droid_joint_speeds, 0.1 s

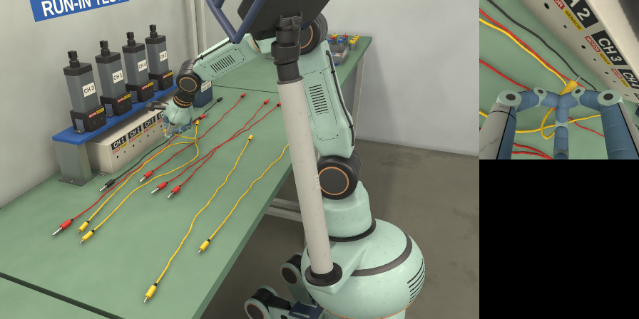R joints -17 -1 108 -26 33 98, 533 103 70, 51 -4 -86, 37 -89 26, 0, tips 0 -7 133, 6 3 129, -5 7 134. Torso joints 30. Base. Camera -434 888 631, 57 -67 -48, -77 -64 -3

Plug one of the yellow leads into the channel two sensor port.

[-0.29, 0.21, -0.01, -0.30, -0.24, 0.01, 0.99, 0.000, 0.000, 0.000, 0.000, 0.000, 0.000, 0.000, 0.000, 0.000, 0.000, 0.000, 0.000, 0.00]
